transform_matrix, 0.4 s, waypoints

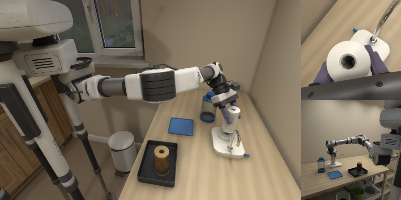R 846 -172 139, 21 -56 -80, -94 -34 -1, 52. Base. Camera 406 -607 555, 16 85 -50, 97 -22 -6
matrix: 0.271 -0.939 0.214 0.846 -0.751 -0.345 -0.563 -0.172 0.602 -0.009 -0.799 0.139; gripper: 0.052
base: 0.000 0.000 0.000

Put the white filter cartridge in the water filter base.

matrix: 0.271 -0.939 0.211 0.846 -0.748 -0.344 -0.568 -0.171 0.606 -0.004 -0.795 0.137; gripper: 0.040
